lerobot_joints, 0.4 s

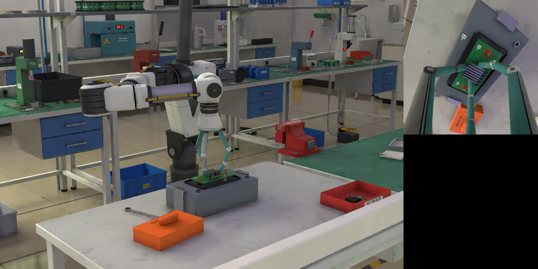R joints 98 73 -87 125 -86 94 -122, 384 -264 109, 0 1 -100, 99 -10 0, 35, tips 0 -17 198, 23 14 199, -24 14 199. Torso joints 281. Base. Camera 1605 -1598 671, -67 71 -23, 73 68 -1
{"j1.pos": 98.0, "j2.pos": 73.3, "j3.pos": -87.1, "j4.pos": 125.1, "j5.pos": -86.4, "j6.pos": 93.6, "j7.pos": -122.3, "grip.pos": 20, "thumb_x.pos": 0.0, "thumb_y.pos": -16.9, "thumb_z.pos": 198.2, "index_x.pos": 23.2, "index_y.pos": 13.7, "index_z.pos": 199.0, "middle_x.pos": -24.1, "middle_y.pos": 14.2, "middle_z.pos": 198.7, "t1.pos": 280.8, "forward.pos": 0.0, "left.pos": 0.0, "turn_left.pos": 0.0}

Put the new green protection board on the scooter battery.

{"j1.pos": 98.0, "j2.pos": 73.3, "j3.pos": -87.1, "j4.pos": 125.1, "j5.pos": -86.3, "j6.pos": 93.6, "j7.pos": -122.3, "grip.pos": 26, "thumb_x.pos": 0.0, "thumb_y.pos": -22.6, "thumb_z.pos": 198.6, "index_x.pos": 28.4, "index_y.pos": 16.5, "index_z.pos": 199.3, "middle_x.pos": -29.3, "middle_y.pos": 17.0, "middle_z.pos": 198.9, "t1.pos": 280.8, "forward.pos": 0.1, "left.pos": -0.1, "turn_left.pos": 0.0}
